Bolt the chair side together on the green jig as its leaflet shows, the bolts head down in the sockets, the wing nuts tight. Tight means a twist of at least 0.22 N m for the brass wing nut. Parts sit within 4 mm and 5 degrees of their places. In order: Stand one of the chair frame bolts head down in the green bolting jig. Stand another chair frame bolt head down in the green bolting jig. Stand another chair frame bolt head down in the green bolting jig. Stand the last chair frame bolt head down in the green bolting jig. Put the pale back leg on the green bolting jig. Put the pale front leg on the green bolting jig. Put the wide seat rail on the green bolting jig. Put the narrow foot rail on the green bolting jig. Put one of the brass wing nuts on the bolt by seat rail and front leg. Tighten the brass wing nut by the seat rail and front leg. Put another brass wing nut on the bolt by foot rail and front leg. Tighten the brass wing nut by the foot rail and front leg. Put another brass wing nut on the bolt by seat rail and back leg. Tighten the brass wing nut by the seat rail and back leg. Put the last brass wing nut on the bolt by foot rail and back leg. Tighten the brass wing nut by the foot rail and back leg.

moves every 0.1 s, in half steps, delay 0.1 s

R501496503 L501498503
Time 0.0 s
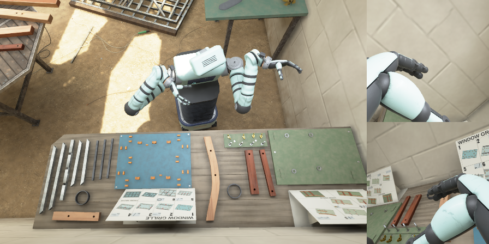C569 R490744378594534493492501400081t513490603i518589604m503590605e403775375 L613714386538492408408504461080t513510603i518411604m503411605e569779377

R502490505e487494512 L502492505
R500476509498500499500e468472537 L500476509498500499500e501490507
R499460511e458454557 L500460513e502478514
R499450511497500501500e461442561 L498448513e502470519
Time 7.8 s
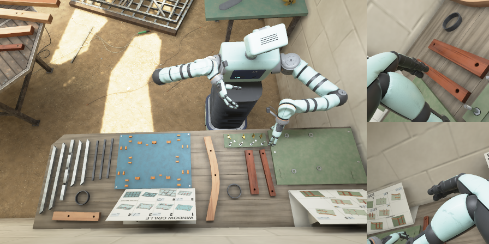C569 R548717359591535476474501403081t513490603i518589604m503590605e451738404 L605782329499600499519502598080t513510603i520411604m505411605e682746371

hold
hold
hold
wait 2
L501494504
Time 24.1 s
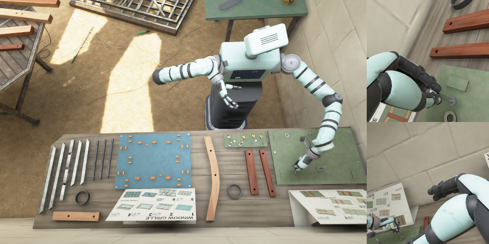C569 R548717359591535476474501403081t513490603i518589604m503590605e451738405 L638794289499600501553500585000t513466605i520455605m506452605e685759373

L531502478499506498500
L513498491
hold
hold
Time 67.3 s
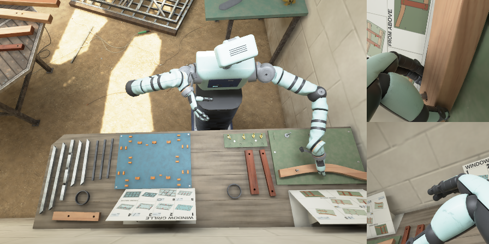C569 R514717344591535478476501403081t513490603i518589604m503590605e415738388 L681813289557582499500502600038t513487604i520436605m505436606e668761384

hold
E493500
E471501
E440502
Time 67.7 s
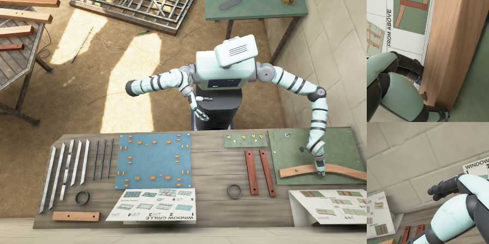C569 R514717344591535478476501403081t513490603i518589604m503590605e415738388 L681813289557582499500502600038t513487604i520436605m505436606e668761384

E407504
E381505
E365506
E363506
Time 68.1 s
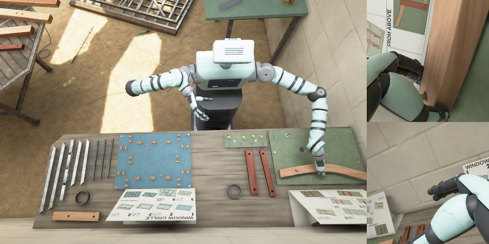C569 R514717344591535478476501403081t513490603i518589604m503590605e415738388 L681813289557582499500502600038t513487604i520436605m505436606e668761384

E374505
E397504
L497494504 E430503
hold
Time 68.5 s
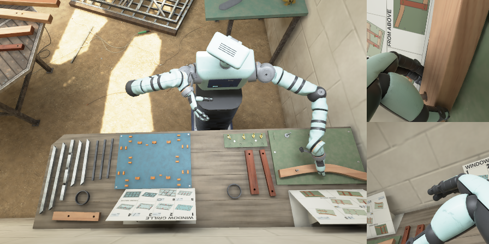C569 R514717344591535478476501403081t513490603i518589604m503590605e415738388 L681813289557582499500502600038t513487604i520436605m505436606e668761384

hold
hold
hold
hold
hold
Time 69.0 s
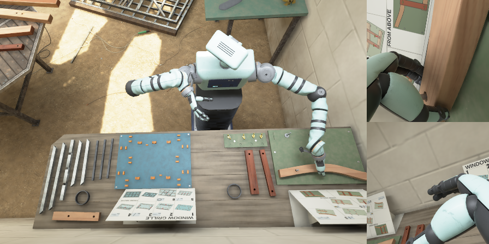C569 R514717344591535478476501403081t513490603i518589604m503590605e415738388 L681813289557582499500502600038t513487604i520436605m505436606e668761384

hold
E500508
E500531
E500558
E500574
E500567
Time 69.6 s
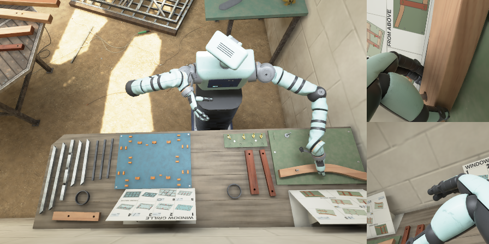C569 R514717344591535478476501403081t513490603i518589604m503590605e415738388 L681813289557582499500502600038t513487604i520436605m505436606e668761384

E500543
hold
hold
hold
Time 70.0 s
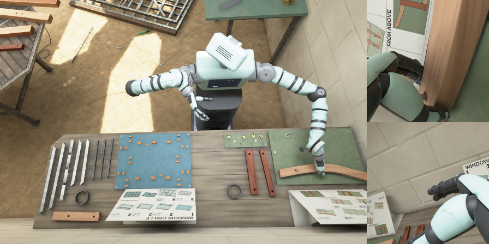C569 R514717344591535478476501403081t513490603i518589604m503590605e415738388 L681813289557582499500502600038t513487604i520436605m505436606e668761384

hold
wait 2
L499496501t501475494i499513497m500513496
Lt500494500i500503500m500503500
L498494504t500501500i500499500m500499500
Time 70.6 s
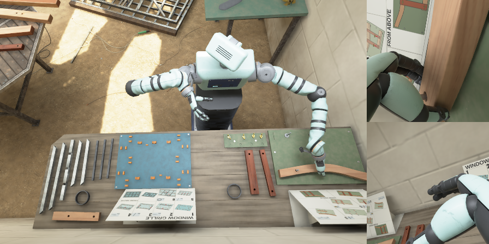C569 R514717344591535478476501403081t513490603i518589604m503590605e415738388 L681813289557582499500502600039t512488604i520436605m505436606e668761384

Lt500501500i500498500m500499500
Lt500501500i500498500m500498500
L499496501t500502500i500498500m500498500
Lt500506499i500494500m500494499
Lt500508499i500490500m500491499
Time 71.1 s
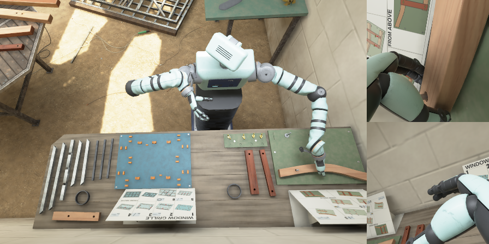C569 R513717344591535478476501403081t513490603i518589604m503590605e415738388 L681813289557582498500502600045t512490605i520433606m505433606e668761384

Lt500506500i500493500m500493500
Lt500502500i500497500m500497500
hold
hold
L500488503
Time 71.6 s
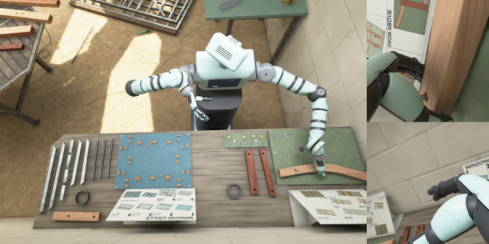C569 R513717344591535478476501403081t513490603i518589604m503590605e415738388 L681813289557582498500502600059t512497604i520425606m505425606e668761384

L500468503
L500450503
L500444503
L491444502
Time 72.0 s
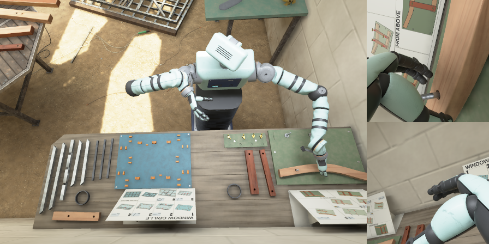C569 R513717344591535478476501403081t513490603i518589604m503590605e415738388 L681807289557582498500502600058t512496604i520425606m505425605e668759385

L471440507
L446444512
L421458518
L419472518
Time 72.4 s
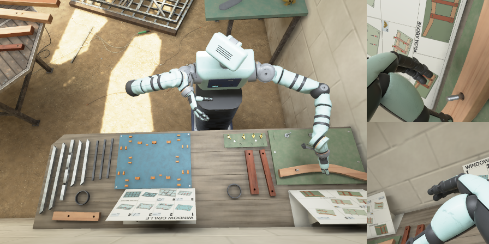C569 R514717344591535478476501403081t513490603i518589604m503590605e415738388 L675795290557582498500502600058t512496604i520425606m505425605e669754385

L451484512
hold
L499498501
hold
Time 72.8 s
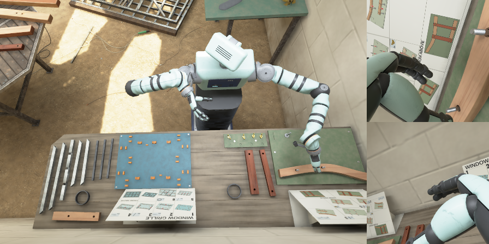C569 R513717344591535478476501403081t513490603i518589604m503590605e415738388 L664792292557582498500502600058t512496604i520425606m505425605e668753384

hold
hold
L499498501
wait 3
B500497496
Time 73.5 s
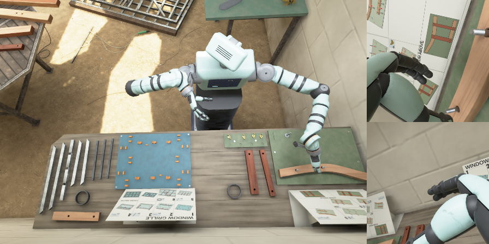C569 R513717344591535478476501403081t513490603i518589604m503590605e415738388 L664792291557582498500502600058t512496604i520425606m505425605e668753384

B500491487
B499483475
B498474463
B498467452
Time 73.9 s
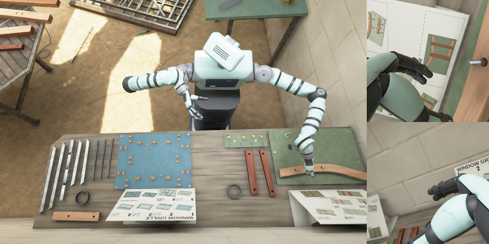C569 R504717346590535473471501404081t513490603i518589604m503590605e409738393 L651793285556583495505502600058t512496604i520425606m505425605e661753379

B497461443
B496456436
B496453431
B495450427
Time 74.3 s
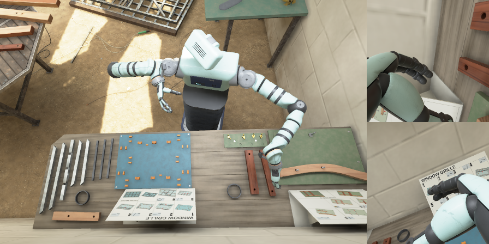C569 R469718356583535457454501411081t513490603i518589604m503590605e386738418 L602792269555582485523502597058t512496604i520425606m505425605e633753361

B495449425
B495449425
B495451428
B496454432
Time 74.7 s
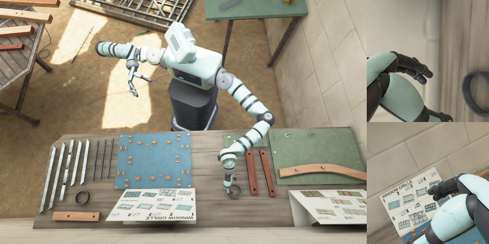C569 R429718378571535439435501424081t513490603i518589604m503590605e363738457 L539792263550582473545502589058t512496604i520425606m505425605e591753345

B497458439
B497463447
B497470456
B498478467
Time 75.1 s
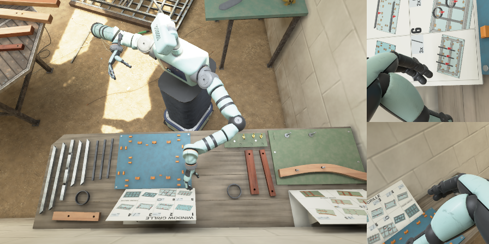C569 R402718402559534427422501437081t513490603i518589604m503590605e351738492 L490792269545582464560502580058t512496604i520425606m505425605e553753339

B500486479
B500494491
B504499493
B512500485
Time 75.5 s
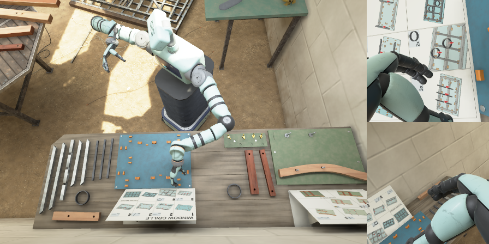C569 R395718410555534424419501441081t513490603i518589604m503590605e349738505 L475792272542582462564502576058t512496604i520425606m505425605e539753339

B521500473
B529499461
B536498450
B543497442
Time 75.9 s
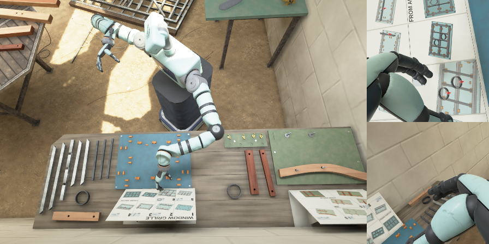C569 R384717410547535419414501450081t513490603i518589604m503590605e347738509 L450792265538582458572502570058t512496604i520425606m505425605e523754328

B548497435
B551496429
B554496426
B555496425
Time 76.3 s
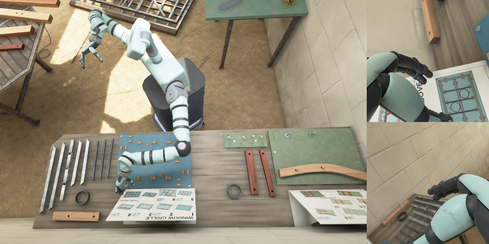C569 R359717415530535411405501469081t513490603i518589604m503590605e344738520 L394793259529582451585502553058t512496604i520425606m505425605e481753307

B554495426
B551495429
B548496434
B543497442
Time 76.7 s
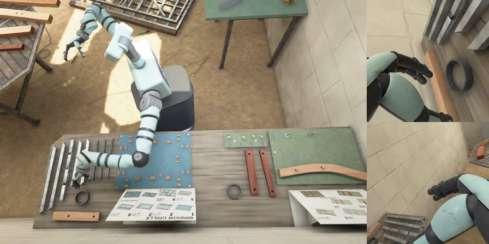C569 R334718427509535407400501491081t513490603i518589604m503590605e343738533 L333793267517582446594502533058t512496604i520425606m505425605e428753295

B536498451
B529499460
B521499472
B511499484
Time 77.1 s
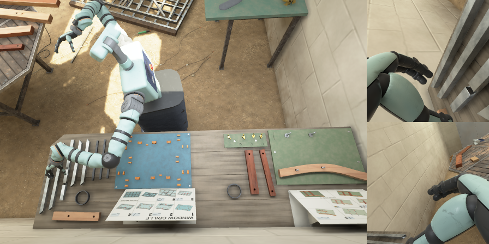C569 R319718437496535406400501505081t513490603i518589604m503590605e344737542 L296793279509582444598502519058t512496604i520425606m505425605e391753293

hold
hold
hold
hold
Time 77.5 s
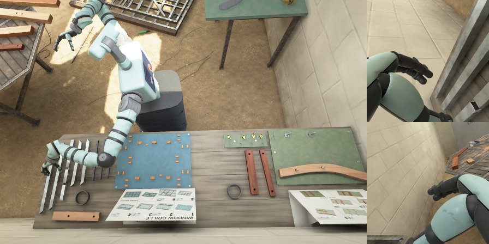C569 R319717439494535406400500507081t513490603i518589604m503590605e345737543 L293792282508582444598502518058t512496604i520425606m505425605e385753293

L496502500
hold
hold
hold
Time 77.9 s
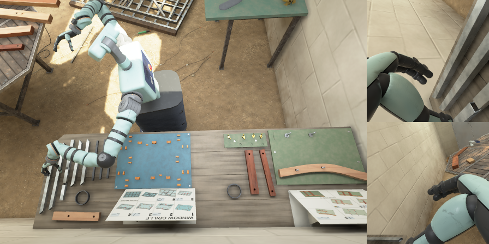C569 R318718438494535406400501506081t513490603i518589604m503590605e344738543 L292793281508582444598502518058t512496604i520425606m505425605e384753293

hold
hold
E503500
E516498
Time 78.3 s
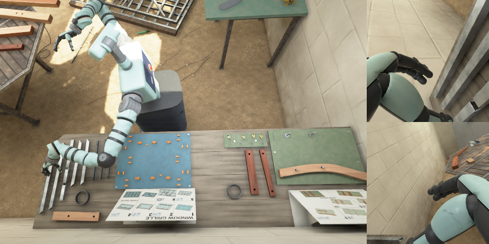C569 R319717439494535406400501507081t513490603i518589604m503590605e344738543 L293792281508582444598502518058t512496604i520425606m505425605e384753293

E537495
E563492
E589489
E614486
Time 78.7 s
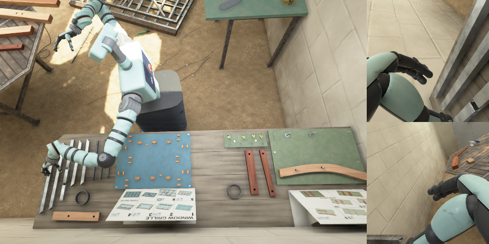C569 R319717439494535406400501507081t513490603i518589604m503590605e344738543 L293792281508582444598502518058t512496604i520425606m505425605e384753293

E635484
E651482
E663480
E670479
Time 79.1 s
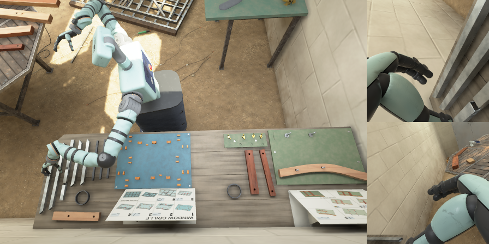C569 R319717439494535406400501507081t513490603i518589604m503590605e344738543 L293792281508582444598502518058t512496604i520425606m505425605e384753293

E672479
E668480
E659481
E645482
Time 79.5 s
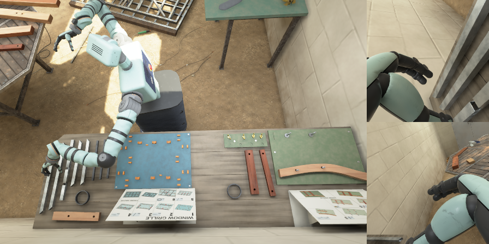C569 R319717438494535406400501507081t513490603i518589604m503590605e344738543 L293792281508582444598502518058t512496604i520425606m505425605e384753293

E627484
E605487
E579490
E551494
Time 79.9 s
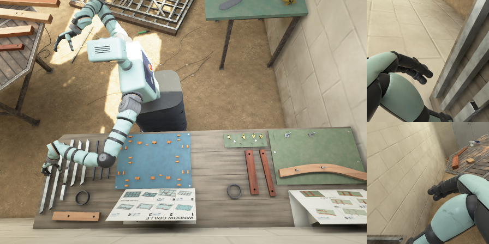C569 R319717438494535406400501507081t513490603i518589604m503590605e344738543 L293792281508582444598502518058t512496604i520425606m505425605e384753293

hold
hold
hold
hold
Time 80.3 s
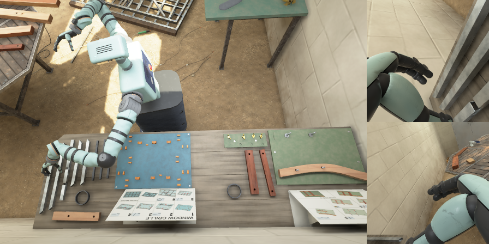C569 R319717438494535406400501507081t513490603i518589604m503590605e344738543 L293792281508582444598502518058t512496604i520425606m505425605e384753293

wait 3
L518492469511482513500
L535490438524466526500
L542490427528460528500
L542492427528460528500
